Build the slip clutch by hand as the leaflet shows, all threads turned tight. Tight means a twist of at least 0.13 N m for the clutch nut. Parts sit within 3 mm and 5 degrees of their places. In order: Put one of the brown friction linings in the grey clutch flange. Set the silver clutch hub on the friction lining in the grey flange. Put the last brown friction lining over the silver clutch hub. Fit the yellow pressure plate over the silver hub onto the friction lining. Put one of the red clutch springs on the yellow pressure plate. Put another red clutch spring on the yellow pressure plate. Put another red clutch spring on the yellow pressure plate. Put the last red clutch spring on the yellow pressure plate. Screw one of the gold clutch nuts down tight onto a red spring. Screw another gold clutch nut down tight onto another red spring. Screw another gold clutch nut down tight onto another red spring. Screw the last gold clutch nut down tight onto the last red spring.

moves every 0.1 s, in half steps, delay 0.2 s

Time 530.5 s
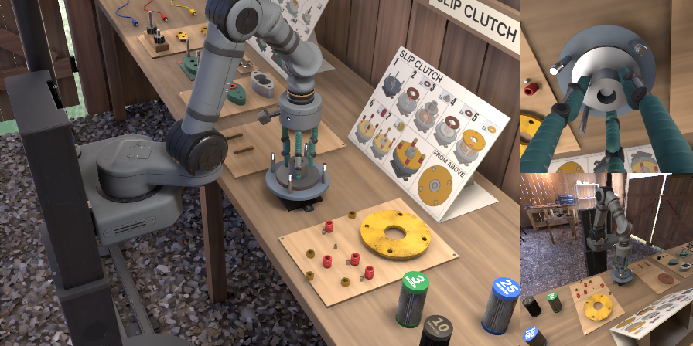C539 R521743559500600500418500558056e485630533

R500500500500500500540
R500500500500500500540
R500500500500500500539
hold
hold
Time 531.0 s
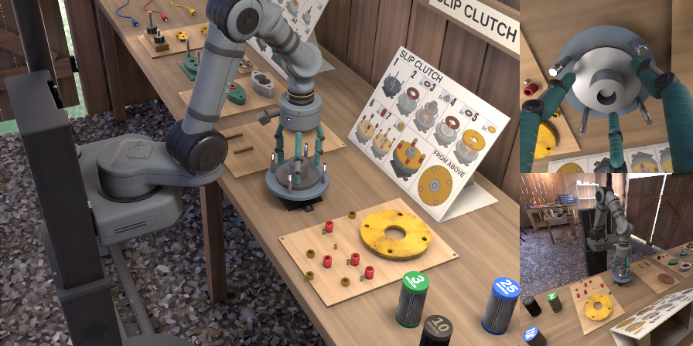C539 R521743559500600500418500558099e485630533

hold
hold
hold
hold
R502496501
R500474500
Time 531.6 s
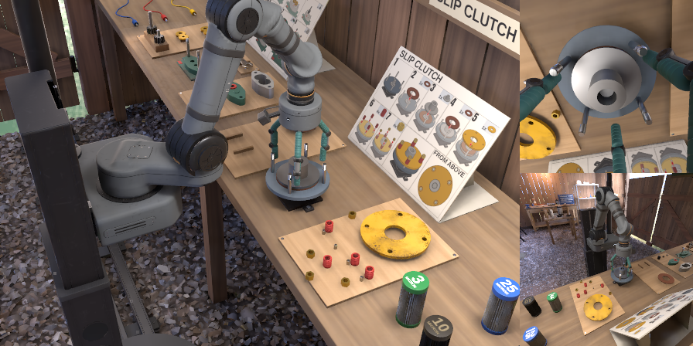C539 R521743559500600500418500558124e485630533

R499450504
R498436523501500496500
R497438548503498492500
R495460576507498488500
R494486595506500485500
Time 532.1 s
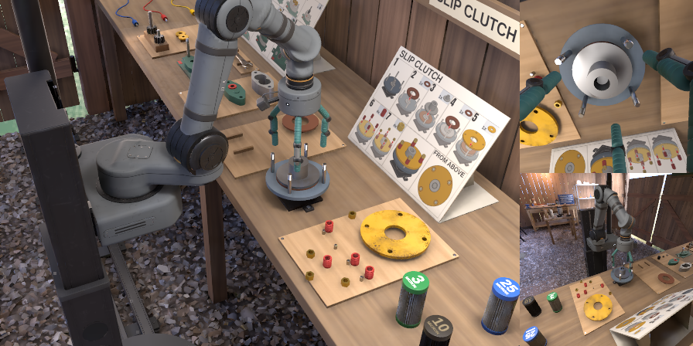C539 R521730566504600502418502557125e478627531

R492498604508500483500
R491500606509500482500
R492504604509500482500
R492510604509500482500
R493518602509500482500e494512561
